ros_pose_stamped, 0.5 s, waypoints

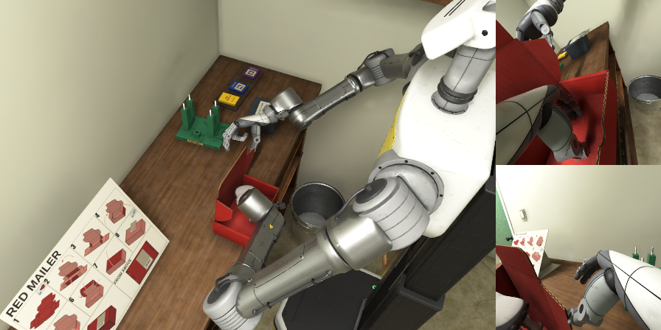R 551 -94 965, -3 72 -69, 95 24 21, 55, tips 13 15 134, 26 86 135, 7 86 135, -11 43 72. L 449 27 838, 0 0 -100, -63 78 0, 50, tips 13 -16 134, 25 -82 135, 7 -83 135, -11 -44 67. Base. Camera 155 700 2014, 26 -56 -79, -90 -44 2
right_pose: {position: {x: 0.5513, y: -0.0937, z: 0.9648}, orientation: {x: -0.533, y: -0.751, z: -0.308, w: 0.240}}
right_gripper: {position: 0.0549}
right_thumb: {thumb_x: 0.0128, thumb_y: 0.0151, thumb_z: 0.1339}
right_index: {index_x: 0.0258, index_y: 0.0862, index_z: 0.1355}
right_middle: {middle_x: 0.0069, middle_y: 0.0864, middle_z: 0.1355}
right_ring: {ring_x: -0.0108, ring_y: 0.0432, ring_z: 0.0716}
left_pose: {position: {x: 0.4493, y: 0.0272, z: 0.8381}, orientation: {x: 0.335, y: -0.942, z: 0.000, w: 0.002}}
left_gripper: {position: 0.0501}
left_thumb: {thumb_x: 0.0130, thumb_y: -0.0163, thumb_z: 0.1338}
left_index: {index_x: 0.0253, index_y: -0.0824, index_z: 0.1348}
left_middle: {middle_x: 0.0065, middle_y: -0.0827, middle_z: 0.1345}
left_ring: {ring_x: -0.0105, ring_y: -0.0438, ring_z: 0.0668}
base: {forward: 0.0000, left: 0.0000, turn_left: 0.000}

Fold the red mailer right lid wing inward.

right_pose: {position: {x: 0.5171, y: -0.0796, z: 0.9617}, orientation: {x: -0.549, y: -0.742, z: -0.274, w: 0.268}}
right_gripper: {position: 0.0467}
right_thumb: {thumb_x: 0.0127, thumb_y: 0.0160, thumb_z: 0.1342}
right_index: {index_x: 0.0260, index_y: 0.0837, index_z: 0.1352}
right_middle: {middle_x: 0.0069, middle_y: 0.0841, middle_z: 0.1353}
right_ring: {ring_x: -0.0108, ring_y: 0.0436, ring_z: 0.0713}
left_pose: {position: {x: 0.4493, y: 0.0290, z: 0.8299}, orientation: {x: 0.336, y: -0.942, z: 0.005, w: 0.000}}
left_gripper: {position: 0.0498}
left_thumb: {thumb_x: 0.0129, thumb_y: -0.0178, thumb_z: 0.1338}
left_index: {index_x: 0.0254, index_y: -0.0837, index_z: 0.1349}
left_middle: {middle_x: 0.0065, middle_y: -0.0837, middle_z: 0.1356}
left_ring: {ring_x: -0.0105, ring_y: -0.0440, ring_z: 0.0691}
